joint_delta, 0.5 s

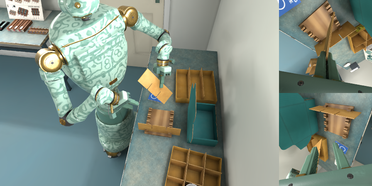R joints 24 19 -29 132 83 -115 -49, 381 -41 281, 32 59 -74, -47 -58 -66, 33. L joints 19 45 -23 135 88 -103 -20, 375 172 248, 33 -43 -84, 89 -15 42, 2. Torso joints 435. Base. Camera 832 -346 1123, -47 36 -81, 68 73 -6

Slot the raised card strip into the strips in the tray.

R447504440466305606140500 L521687507489577372396498 B500500500
